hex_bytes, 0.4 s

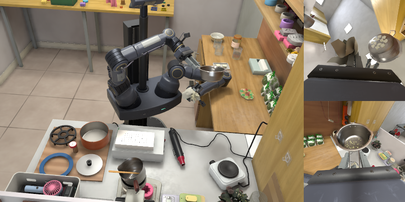R 255 766 1189, 66 42 -62, -55 -28 -79, 33. L 254 899 1155, -18 -68 -71, 68 -61 40, 2. Base. Camera 1165, 2 65 76, 100 -3 0

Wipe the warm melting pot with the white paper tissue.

800800800800800800D04800800800800800800F36800800800
